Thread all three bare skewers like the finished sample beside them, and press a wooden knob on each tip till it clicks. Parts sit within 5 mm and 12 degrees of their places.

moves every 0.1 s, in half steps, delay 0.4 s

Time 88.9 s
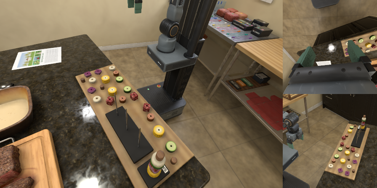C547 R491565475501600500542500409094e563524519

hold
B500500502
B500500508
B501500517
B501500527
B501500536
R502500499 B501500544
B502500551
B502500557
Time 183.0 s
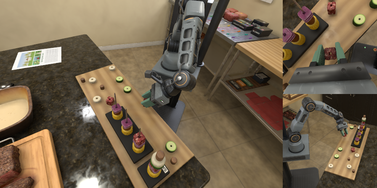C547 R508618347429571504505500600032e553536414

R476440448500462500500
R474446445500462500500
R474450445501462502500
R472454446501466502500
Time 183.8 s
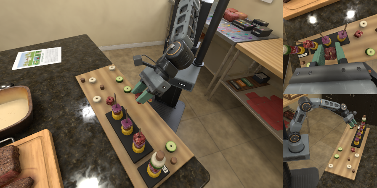C547 R498591327438571466451500587032e551532423

hold
hold
hold
R490500492500496500500
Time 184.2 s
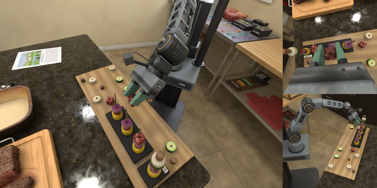C547 R494586320441571460444500583032e548534419

R480500485500494500500
R476502483500492500500
R478504486500494500500
R486504490500496500500
R493508493
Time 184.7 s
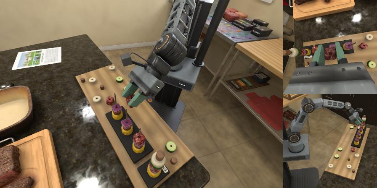C547 R492586318442570459442500581032e547535418

R498514497
R498520501
R498536501
R500554500
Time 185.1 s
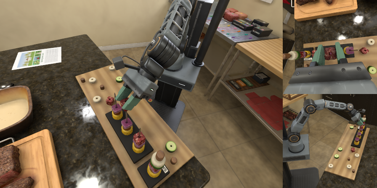C547 R489587316444571457439500580032e545536416

R500574500
R500586500
R500572500
R500550500500498500509
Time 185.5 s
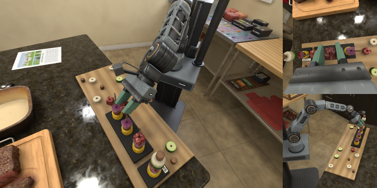C547 R488595316444571457440500580032e544537415

R500522500
R500508500
hold
hold
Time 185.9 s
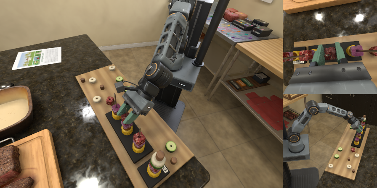C547 R488609316444571457439500579032e543540411

R500500500
hold
hold
R514494512500500500511
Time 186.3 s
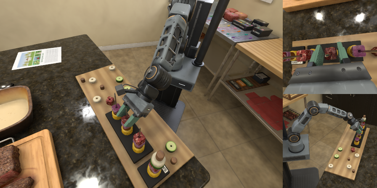C547 R488610316444571457439500579041e543540411

R530488525
R548482545
R556480559
R550482572
R536488577
R515498577
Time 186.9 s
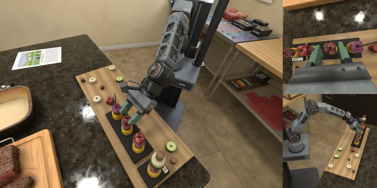C547 R494608321444571456439500579052e546536415

R493506578502502499500
R471516581502504499500
R457524581500508500500
R452530585500512500500
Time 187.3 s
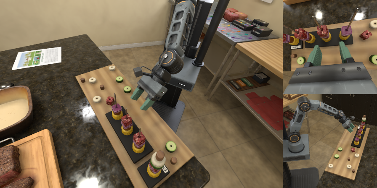C547 R502605336444570456439500579052e551529429

R454534588500514500500
R456538591500514500500
R461540588501512502500
R469534575501510502500
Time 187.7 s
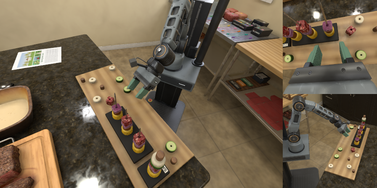C547 R494610353442571459443501582052e551526437

R481528560
R487520541
R491514526
hold
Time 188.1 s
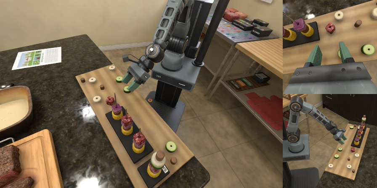C547 R486617371439571464450500587052e551525442

R500502503
hold
hold
R498522501
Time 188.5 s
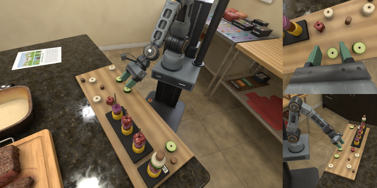C547 R484621377439571465451500587052e550525443

R500544500500500500495
R500554500
R502546499
R500528500
hold
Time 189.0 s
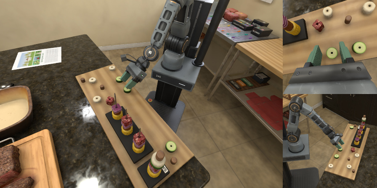C547 R484625377438571465451500587052e548526440

R500500500500500500495
hold
R500500500500500500495
hold
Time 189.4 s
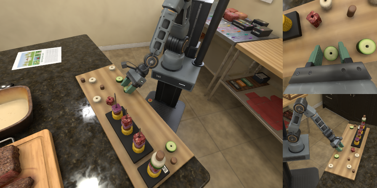C547 R484631377438571465451500587047e545528436

hold
hold
R500500500500500500497
hold
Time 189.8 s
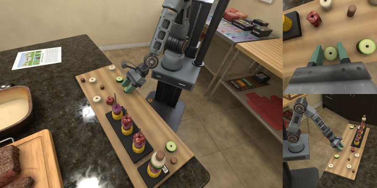C547 R484631377438571465451500587040e545528436

hold
R500490497
R502478496
R505466489
R506460481
R509458472
R512460465
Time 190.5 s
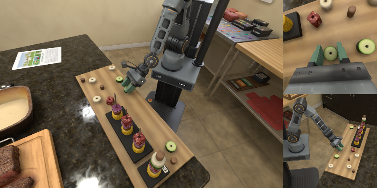C547 R484629377438571465451500587039e546527437

R516460457500498500500
R518458449
R523454435502496499500
R527452420
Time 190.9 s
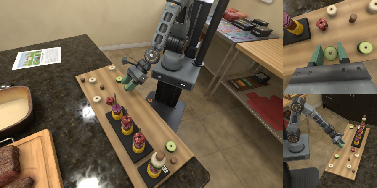C547 R486621371438571465451500587039e549526440

R532452409499496498500
R534452406499496498500
R533452404500496500500
R534454401500496500500
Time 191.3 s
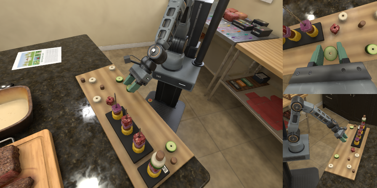C547 R491611358439571464449500586039e551526438

R534458401
R534458401500496500500
R531456401500496500500
R529458402497496500500
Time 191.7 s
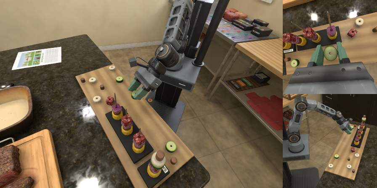C547 R498602338440571463447500585039e551529429

R524460408497496500500
R518466417
R505474438
R499484460
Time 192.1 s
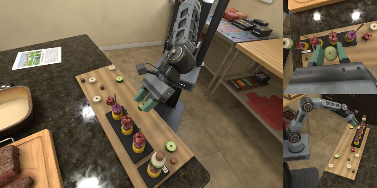C547 R505593317441571461445500583039e551535417

R496492481
hold
hold
hold
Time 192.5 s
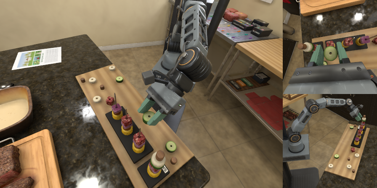C547 R507588303442571460444500583039e551542406

R487500492
R474500484
R470502482
R474502484
R483506490
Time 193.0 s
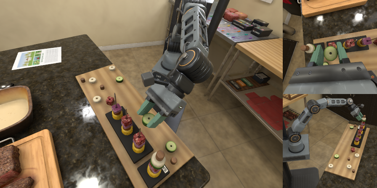C547 R506587303442571460444500583039e550543405

R491508494
R498512497
R499518498
R500530500
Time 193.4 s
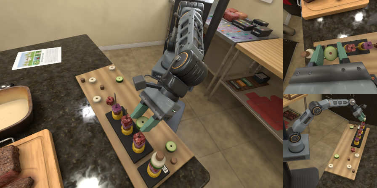C547 R501588299442571460444500583039e548547402

R500538500
R500550500
R500556500
R500548500
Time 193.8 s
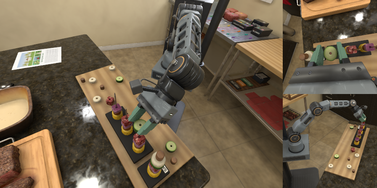C547 R500591298442571460444500583039e547548401

R500532500500500500511
R500514500
hold
hold
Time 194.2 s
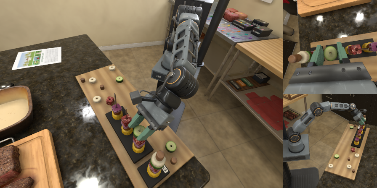C547 R500602298442571460444500583039e547549400

R500500500
hold
hold
R511498509503496500500
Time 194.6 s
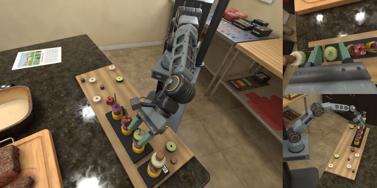C547 R500604298442571460444500583050e547550399

R525498519504492502493
R536496534505488504500
R537498543505484507500
R527498552506480508500
R517500559503480508500
R500504566501480509500
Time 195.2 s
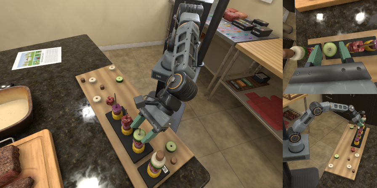C547 R505604302443571459440498580050e549545403

R484506572500478507500
R464508578500478507500
R449510584499480506500
R437512585498482504500
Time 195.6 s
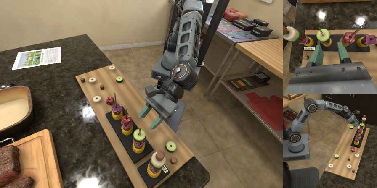C547 R508604314445568452429492570043e551536415

R431514582498482501500
R423516575499484498500
R416518568498486497500
R410518560497486495500
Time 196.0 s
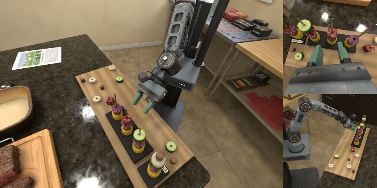C547 R499606331450565443420490559043e549529428

R408524554500486493500
R414534545503486491500
R427544536505486489500
R452544521506488491500
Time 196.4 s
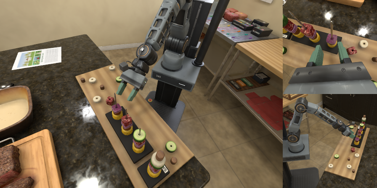C547 R482609346459565436413493549043e544528434

R475540510504490492500
R492524503
hold
hold
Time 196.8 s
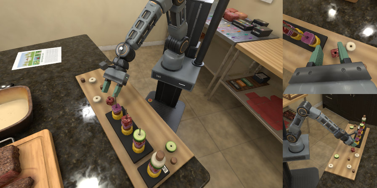C547 R467617353470569434408499540043e533532432

hold
R500520500502498499500
R503540500502496499495
R502548499500496500500
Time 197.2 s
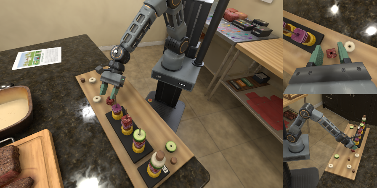C547 R466621354473570434408500538043e530534431

R500542500
R501526502
R501510502500500500496
hold
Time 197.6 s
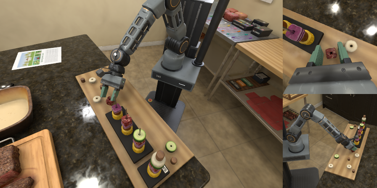C547 R466627353475571434407500536043e528536429

R500500500502500499495
hold
hold
hold
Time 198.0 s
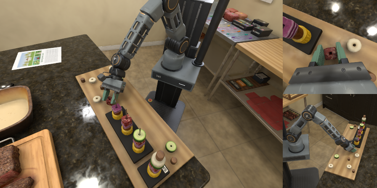C547 R466630354475571434407500536035e526537428

R502478499498500504497
R504458499496502508500
R507440500495512511500
R510434498496520512500
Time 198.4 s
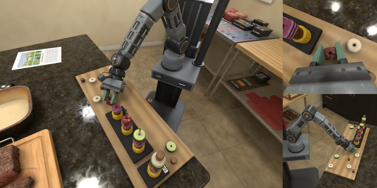C547 R466630354475571434407500536032e526537428

R518432495498528511500
R524430493500532510500
R530434491500532507500
R532436487501532504500
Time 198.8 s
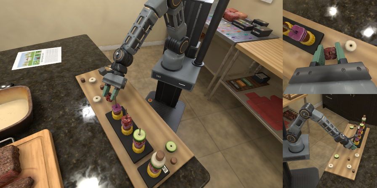C547 R468619353465567435410495543032e533532432

R535440483502530499500
R536442478501528494500
R534444472499528491500
R529448465498526487500
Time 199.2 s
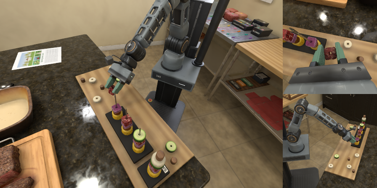C547 R472607352449564443421490560032e542529435

R526450460499522484500
R521456456498518487500
R507466461497512492500
R495478469496506498500
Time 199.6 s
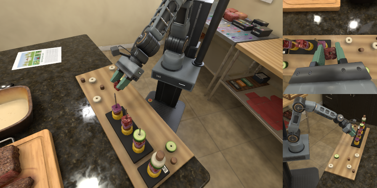C547 R480594346441568456436494577032e548527436

R491490484
R495496493
hold
hold
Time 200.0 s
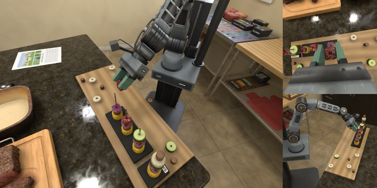C547 R482587338442571461443499582032e548528431

R488500494
R479500488499502498500
R474504484
R478504486500502500500
R484506491
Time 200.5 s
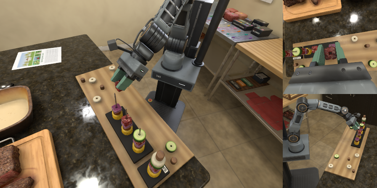C547 R482586337441571460443499582032e547529430

R492506496
R497512500
R500520500
R500538500
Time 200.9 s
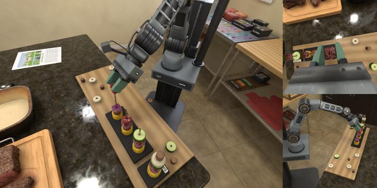C547 R477587334441571461444500583032e544531426

R499554498
R499574498
R499586498
R500574500
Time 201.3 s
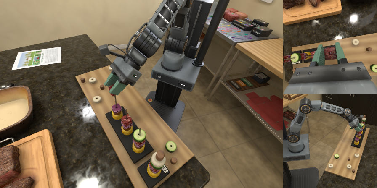C547 R476590334441571461445500583032e543532425

R500550500498500501509
R500522500
R500508500
hold
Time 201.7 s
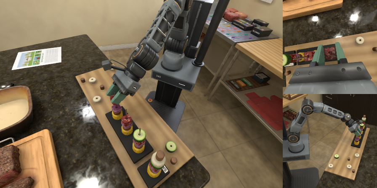C547 R476606334441571461444500583032e541534421

hold
hold
hold
hold
